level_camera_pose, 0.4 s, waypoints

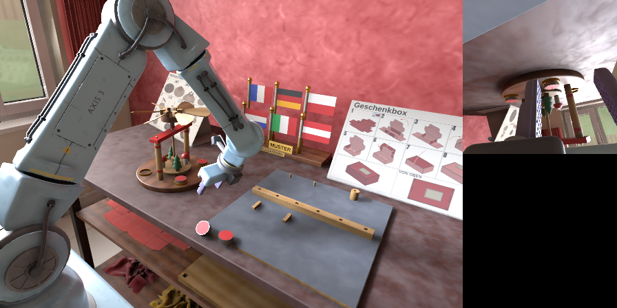R -29 404 692, -36 86 35, -75 -4 -66, 50. Base. Camera 500, 1 41 91, 100 -3 0
R493601423464586535425496434050 B500500500

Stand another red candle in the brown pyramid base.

R504605402444580522459497409050
